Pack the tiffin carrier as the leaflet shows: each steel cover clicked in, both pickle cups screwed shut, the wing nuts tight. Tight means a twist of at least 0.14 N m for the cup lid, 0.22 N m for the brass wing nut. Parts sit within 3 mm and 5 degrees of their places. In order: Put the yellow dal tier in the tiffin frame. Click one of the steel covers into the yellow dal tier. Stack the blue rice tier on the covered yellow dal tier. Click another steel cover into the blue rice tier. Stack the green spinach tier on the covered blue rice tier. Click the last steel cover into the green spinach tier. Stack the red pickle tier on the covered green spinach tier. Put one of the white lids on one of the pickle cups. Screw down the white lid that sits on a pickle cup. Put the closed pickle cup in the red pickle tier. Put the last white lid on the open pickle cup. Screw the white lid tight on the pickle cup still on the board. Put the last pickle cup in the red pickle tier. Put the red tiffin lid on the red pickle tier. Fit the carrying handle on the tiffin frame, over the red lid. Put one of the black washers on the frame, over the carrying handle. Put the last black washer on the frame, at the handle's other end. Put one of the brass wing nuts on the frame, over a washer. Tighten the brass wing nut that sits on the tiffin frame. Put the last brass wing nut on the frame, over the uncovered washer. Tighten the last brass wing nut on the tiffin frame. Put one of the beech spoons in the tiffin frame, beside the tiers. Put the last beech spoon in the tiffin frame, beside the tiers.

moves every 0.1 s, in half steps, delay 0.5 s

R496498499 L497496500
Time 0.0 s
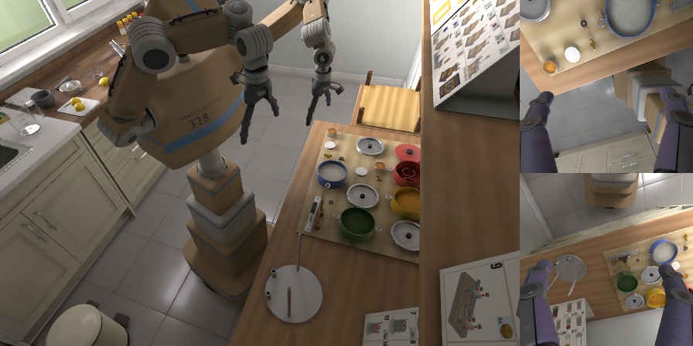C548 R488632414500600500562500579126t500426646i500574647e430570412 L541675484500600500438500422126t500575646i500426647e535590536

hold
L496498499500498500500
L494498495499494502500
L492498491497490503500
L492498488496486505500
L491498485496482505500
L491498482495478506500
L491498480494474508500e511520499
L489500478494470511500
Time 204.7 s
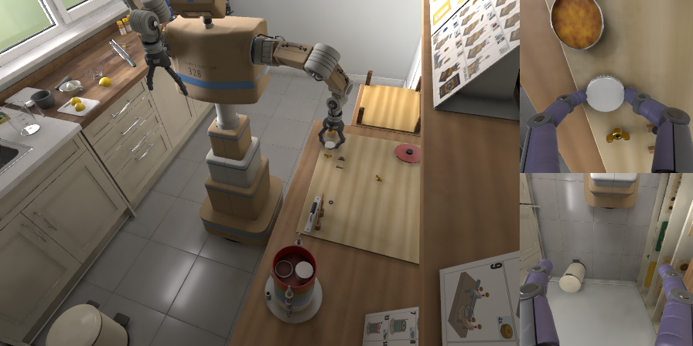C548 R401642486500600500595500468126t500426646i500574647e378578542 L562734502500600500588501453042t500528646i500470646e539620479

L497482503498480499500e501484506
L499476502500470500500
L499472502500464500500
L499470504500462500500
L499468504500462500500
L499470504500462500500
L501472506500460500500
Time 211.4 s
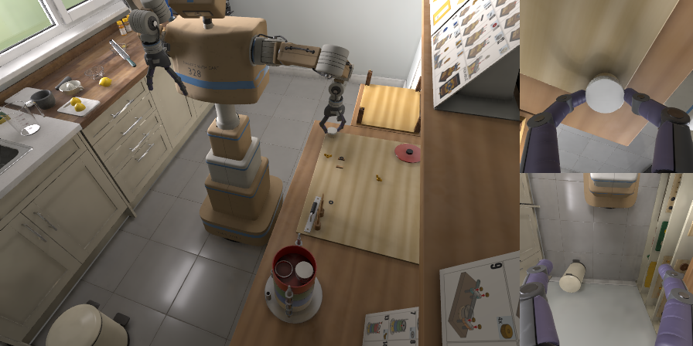C548 R401642486500600500595500468126t500426646i500574647e378578542 L566729521501600500401501485041t500527645i500470646e548623485

L500496503t500505500i500496500
L502494501499494502500
L502494501499456502500t500502500e503490505
L500496503500416500500t500502500
L497498503500398500500t500502500
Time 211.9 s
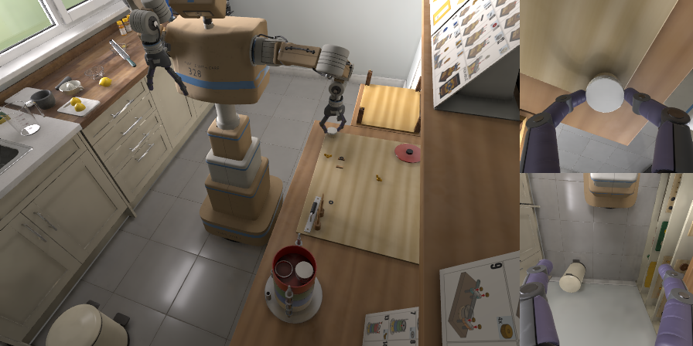C548 R402642486500600500595500468126t500426646i500574647e378578542 L566729521501600500401501485044t500529646i500468646e548623485

L497498503498392499500t500503500
L497496503498394499500
L499496504500392500500i500499501
L500498503500394500500
L499498502500392500500
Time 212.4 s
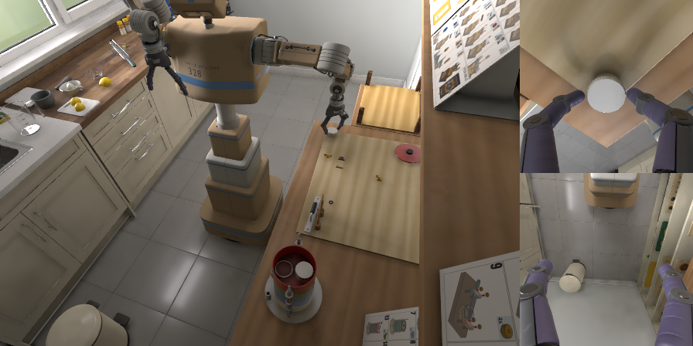C548 R401642486500600500595500468126t500426646i500574647e378578542 L566729521500600500415500447052t500534645i500465646e549621486

L499496502500394500500
L499496502500392500500e502488507
L497498503500394500500
L497498503500394500500
L500496503500394500500
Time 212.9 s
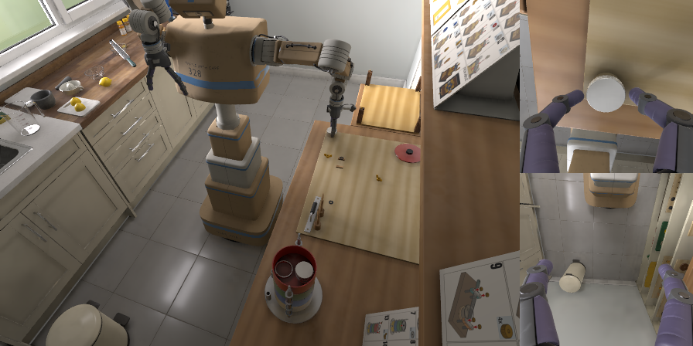C548 R401642486500600500595500468126t500426646i500574647e378578542 L566729521500600500496500400055t500536645i500464647e550620488

L499496502500392500500
L497498503500394500500
L497498503500392500500
L500496503500394500500
L500496503500394500500
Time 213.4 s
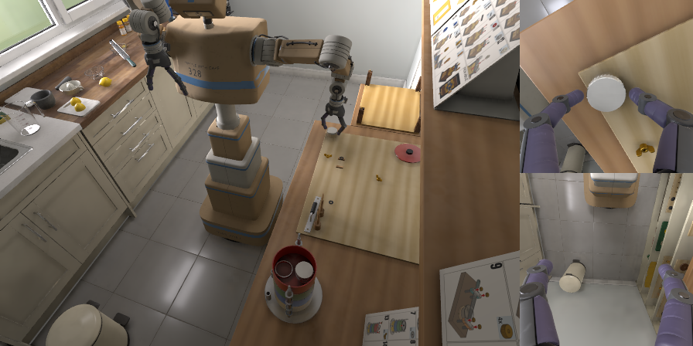C548 R401642486500600500595500468126t500426646i500574647e378578542 L566729521500600500581500442055t500536645i500464647e550617489

L499496502498394499500
L497498503498394499500e505490509
L497498503500392500500
L499498502500398500500
L499496502500436500500
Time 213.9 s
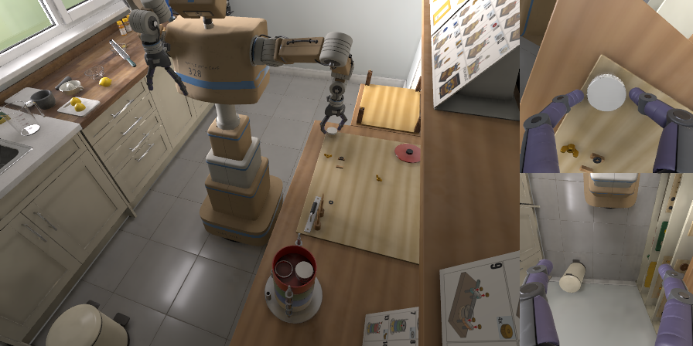C548 R401642486500600500595500468126t500426646i500574647e378578542 L566729521500600500594500535055t500536645i500464647e551616490

hold
hold
Lt500495501i500506500
Lt500498500i500505499
Lt500487498i500519496
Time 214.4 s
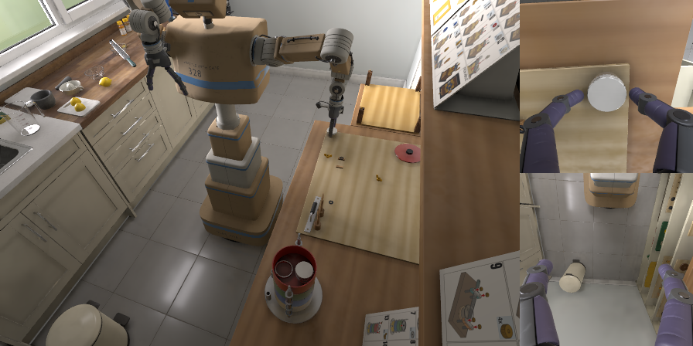C548 R401642486500600500595500468126t500426646i500574647e378578542 L566729521501600500528500596055t500536645i500464647e552614492

Lt500495500i500505500
Lt500498500i500502500
Lt500487497i500519495
Lt500475491i500537485
Lt500469487i500544478
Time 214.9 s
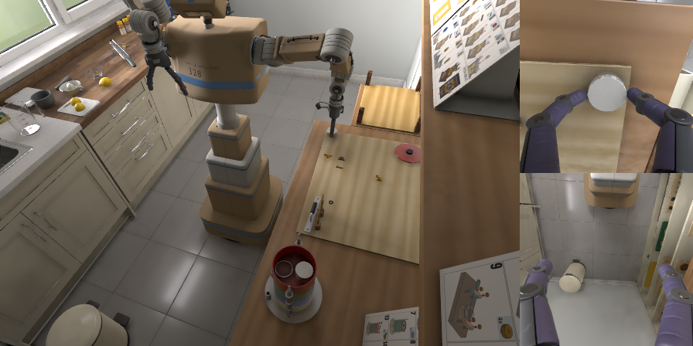C548 R401642486500600500595500468126t500426646i500574647e378578542 L566729521500600500524500597048t500533646i500469646e552614492

Lt500470488i500542479
L500504503t500469488i500544479
L499508502i500544478
L499510502
L499514502500506500500
L499514502499544502500
L499512502499586502500
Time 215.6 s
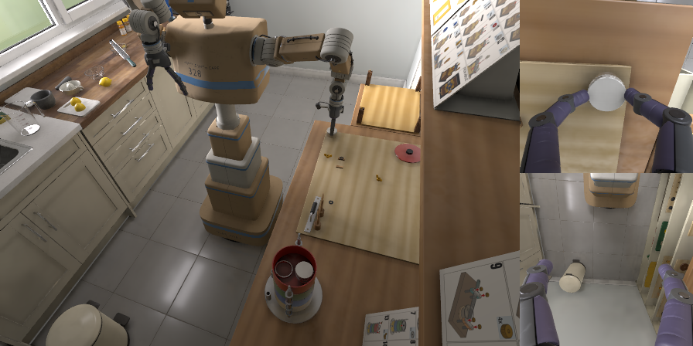C548 R401642486500600500595500468126t500426646i500574647e378578542 L566728521500600500524500597041t500529645i500472646e552614492

L499510502500608500500
L499510502500610500500
L499510502500612500500
L499510502500612500500
L499510502500612500500
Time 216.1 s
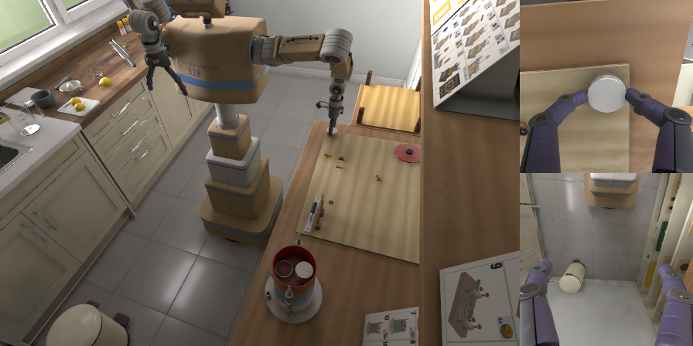C548 R401642486500600500595500468126t500426646i500574647e378578542 L566729521500600500545500590041t500530645i500472645e552615492

L499510502500614500500
L500510500500612500500e504510501
L500510500500614500500
L500510500500614500500
L499510502500612500500
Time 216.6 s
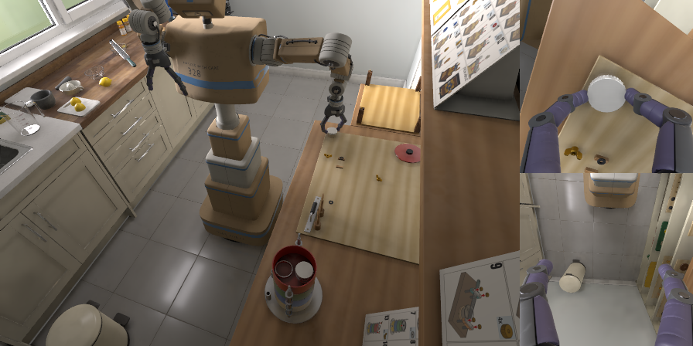C548 R401642486500600500595500468126t500426646i500574647e378578542 L566729521501600500599499510041t500529645i500472645e551617490

L499510502500614500500
L499510502500612500500
L499510502502612501500
L499510502500612503500
L499508502499614502500
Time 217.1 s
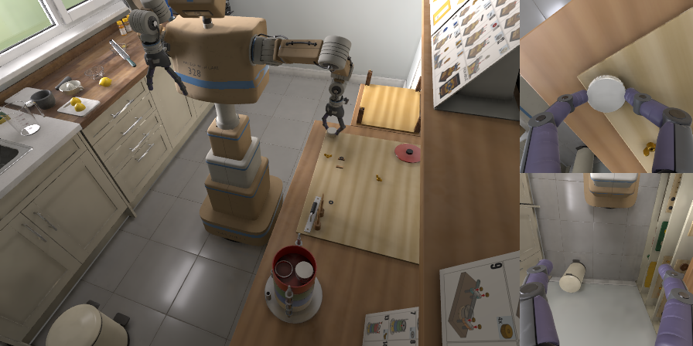C548 R401642487500600500595500468126t500426646i500574647e378578542 L566729521501600500561500421041t500529645i500472645e551618489

L499508502500608500500
L499510502500566500500
hold
hold
L499508502500502500500
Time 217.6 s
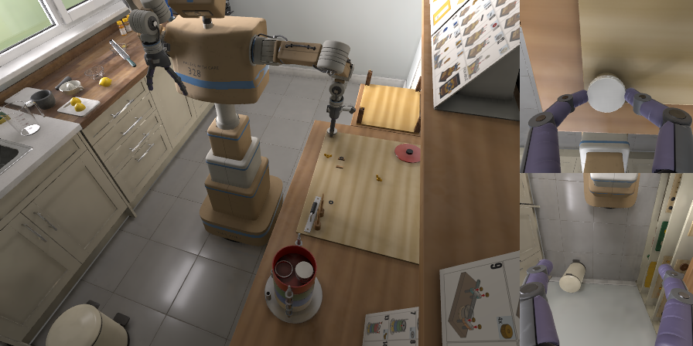C548 R401642486500600500595500468126t500426646i500574647e378578542 L566729521500600500464500407041t500529645i500472645e550621487

hold
hold
L496510502
L497512503
L499512502500508500500
L499512502500518500500
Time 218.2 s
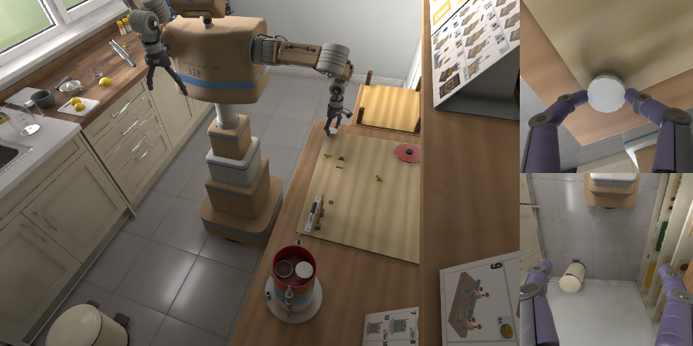C548 R401642486500600500595500468126t500426646i500574647e378578542 L566729521500600500430500428041t500529645i500472645e549622486

L499512502500538500500
L499512502499554502500
L499510502499562502500
L499508504500558500500e503504503
L500508503500538500500
L499508502
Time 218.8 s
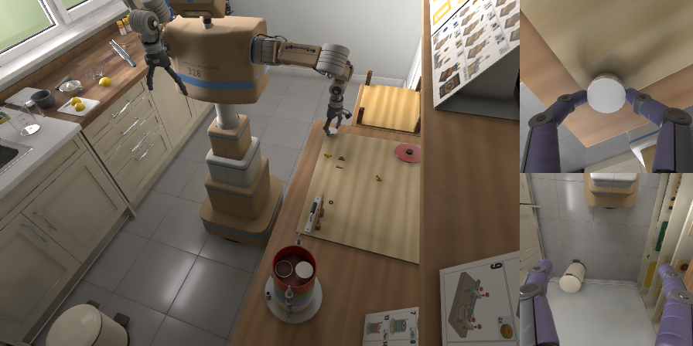C548 R401642486500600500595500468126t500426646i500574647e378578542 L566730521501600500424501435041t500529645i500472645e549622486

L499508502500504500500
hold
Lt500476492i500534487
L499502502t500492498i500513497
L499498502t500501500i500499500
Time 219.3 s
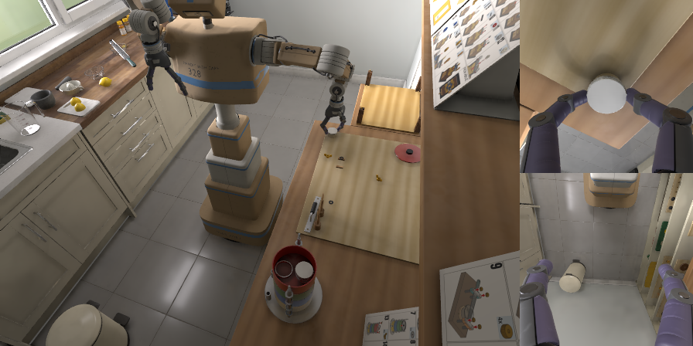C548 R401642486500600500595500468126t500426646i500574647e378578542 L566730521500600500404500472041t500529645i500472645e549623486

L499496502t500503500i500498500
L497494503t500504500i500496500
L499492502
L498494499498496499500
L497496500498468499500i500498500
L499496502500440500500t500501501i500498501
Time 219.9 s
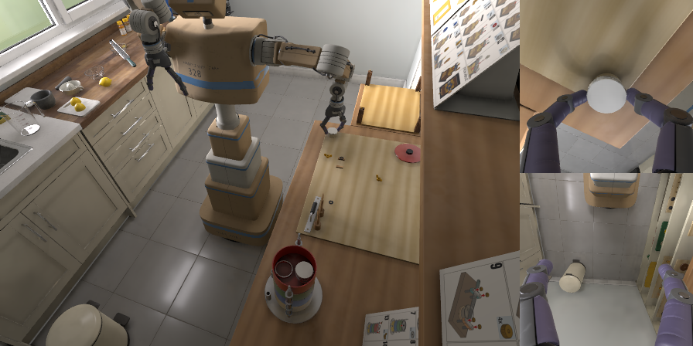C548 R402642486500600500595500468126t500426646i500574647e378578542 L567730521500600500404500473045t500531645i500470646e549623486

L500496503500426500500i500498501
L499498502500424500500t500501501
L497498503500422500500i500499500
L497496503500426500500
L497496503500454500500
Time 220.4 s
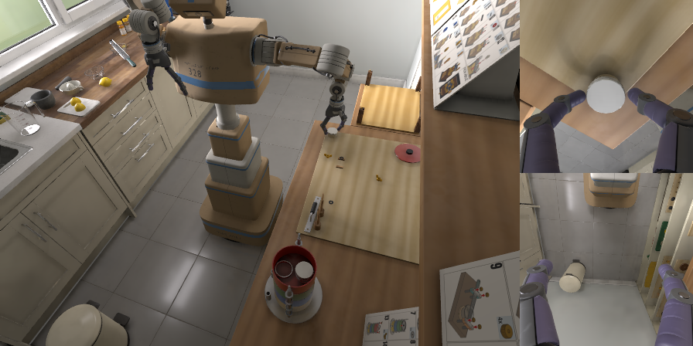C548 R401642486500600500595500468126t500426646i500574647e378578542 L566729521500600500409500458051t500534645i500467646e549622486

hold
hold
Lt500494500i500506500
Lt500497500i500505500
Lt500487497i500519496
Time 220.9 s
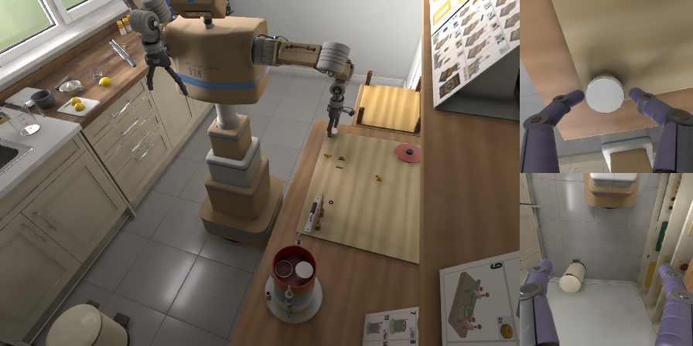C548 R401642486500600500595500468126t500426646i500574647e378578542 L567729521500600500455500411054t500536646i500465646e549621486

Lt500495500i500505500
Lt500497500i500504500
Lt500485496i500521494
Lt500474490i500538484
Lt500469487i500544478
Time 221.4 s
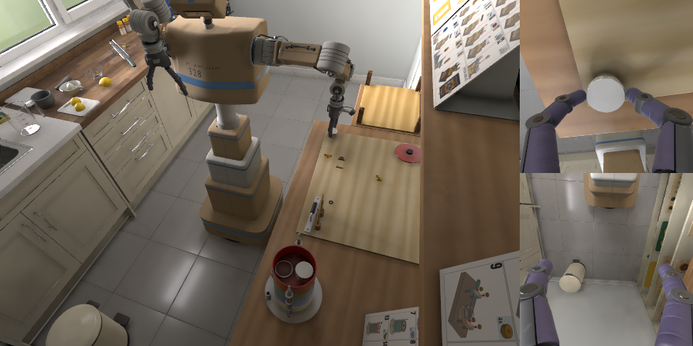C548 R401642486500600500595500468126t500426646i500574647e378578542 L566729521500600500457500410047t500532646i500468647e549621486

Li500543479
L500502503t500470488i500544479
L500506503
L499508504
L499508504498506499500
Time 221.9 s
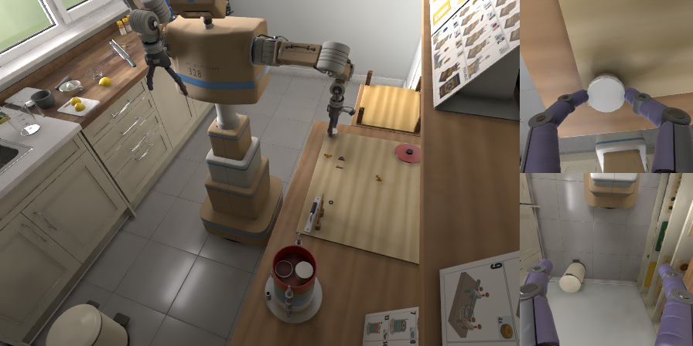C548 R401642486500600500595500468126t500426646i500574647e378578542 L566729521500600500457500410041t500529645i500471646e549621486

L500508503500538500500
L500508503500566500500
L499506502499552502500
L499506502499522502500
hold
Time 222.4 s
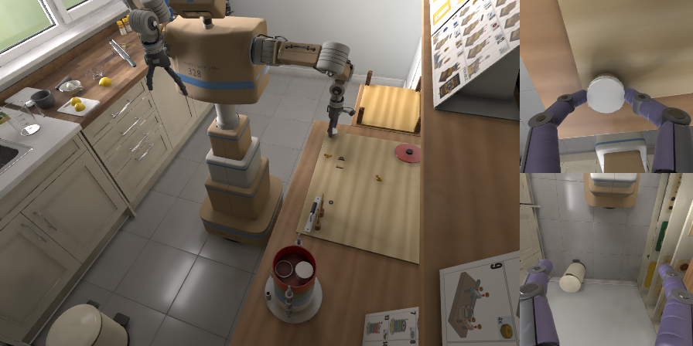C548 R401642486500600500595500468126t500426646i500574647e378578542 L566730521500600500456501410040t500528645i500471646e549621486

hold
L500510500
L500512500
L500514500497508500500
L500514500497520500500
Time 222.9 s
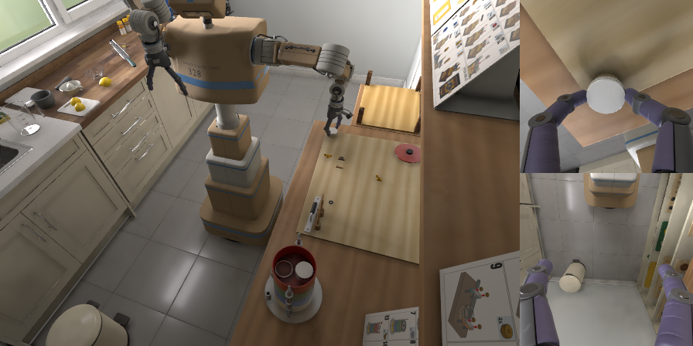C548 R401642486500600500595500468126t500426646i500574647e378578542 L566730521500600501429501429040t500528645i500471646e549622486

L500514500500538500500
L500514500500552500500
L500512500499562502500
L499512502499560502500
L499512502499538502500
L499512502499516502500
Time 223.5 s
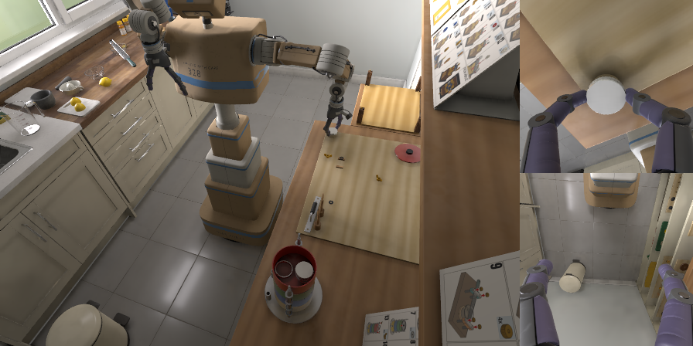C548 R401642486500600500595500468126t500426646i500574647e378578542 L567730521501600500425500434040t500528645i500472645e549623486

hold
hold
L498506499t500476492i500534487
L498498499t500492498i500513497
L498496499t500501500i500499500
